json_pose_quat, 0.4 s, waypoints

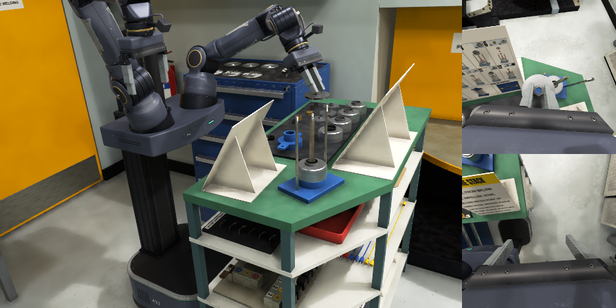R 343 -402 1217, 0 0 -100, 0 -100 0, 110. L 653 -35 1132, 53 -15 -83, -28 -96 0, 20. Base. Camera 1067 -1106 1453, -52 75 -42, 84 54 -7
{"right": {"position": [0.343, -0.402, 1.217], "rotation": [0.000, -1.000, 0.001, 0.001], "gripper": 0.110}, "left": {"position": [0.653, -0.035, 1.132], "rotation": [0.039, 0.948, -0.134, 0.287], "gripper": 0.020}, "base": [0.000, 0.000, 0.000]}

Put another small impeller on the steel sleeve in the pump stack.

{"right": {"rotation": [0.000, -1.000, 0.001, 0.000]}, "left": {"position": [0.674, -0.119, 1.121], "rotation": [0.043, 0.946, -0.142, 0.289], "gripper": 0.000}}
